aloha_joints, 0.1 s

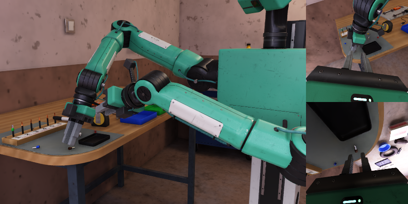R joints -16 116 -1 117 -95 41 43, 543 -489 873, 46 -3 -89, 6 100 0, 22. L joints 72 -7 -66 81 -96 47 -40, 517 -351 988, -6 -91 -41, -91 22 -34, 22. Torso joints 503. Camera 1104 266 1179, -79 -59 -19, -60 80 0
[1.259, -0.129, -1.160, 1.410, -1.678, 0.826, -0.697, 0.20, -0.283, 2.022, -0.023, 2.034, -1.661, 0.708, 0.750, 0.20, 0.503]

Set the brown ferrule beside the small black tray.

[1.259, -0.129, -1.160, 1.411, -1.678, 0.826, -0.696, 0.20, -0.312, 2.015, -0.019, 2.033, -1.693, 0.692, 0.770, 0.20, 0.503]
